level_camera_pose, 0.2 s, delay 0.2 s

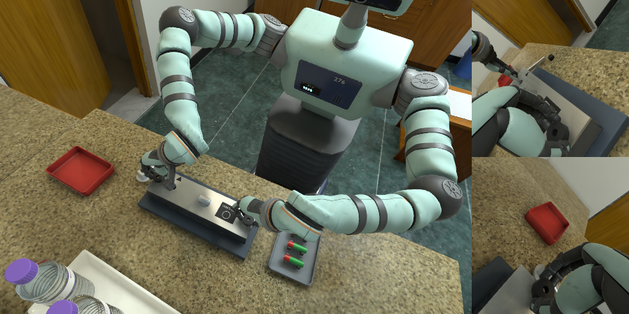R -162 565 362, 0 100 0, -91 0 42, 22, tips 13 22 104, 20 56 105, 6 56 104. L 76 564 251, 0 100 0, 81 0 -59, 22, tips 13 -22 104, 20 -57 105, 6 -57 105. Base. Camera 646, 6 79 61, 100 -8 0
R459641341500600500409500542022t500500500i500500500m500500500 L519641313500600500581500441022t500500500i500500500m500500500 B500500500

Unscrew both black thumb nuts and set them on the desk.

R459641341500600500409500459007t501512497i499496499m500495498 L519641313500600500597500523007t500490498i499503499m499506498
